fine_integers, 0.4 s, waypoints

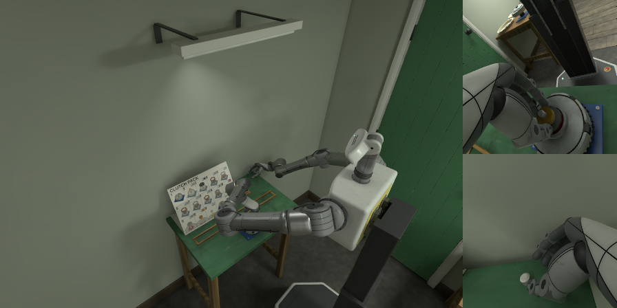R 814 -235 33, 26 76 -60, 94 -33 -1, 32, tips 15 27 134, 26 75 135, 7 75 135, -11 44 71. L 515 102 91, -2 -2 -100, 87 50 -2, 23, tips 15 -29 134, 26 -72 136, 6 -63 134, -11 -46 60. Camera -148 935 1377, 56 -56 -61, -71 -70 -1
81438,-23459,3253,-19757,-13910,-9769,3196,1464,2665,13404,2571,7479,13547,676,7482,13534,-1088,4352,7115,51503,10209,9143,-15659,-27158,367,2252,1503,-2886,13373,2561,-7165,13624,568,-6350,13446,-1076,-4618,5996

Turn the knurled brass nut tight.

81452,-23416,3235,-19779,-13963,-9752,3199,1446,2673,13414,2572,7446,13520,674,7454,13526,-1088,4325,7106,51421,10656,9020,-15604,-27071,286,3777,1393,-2123,13271,2566,-7793,13528,625,-7714,13346,-1076,-4418,6596
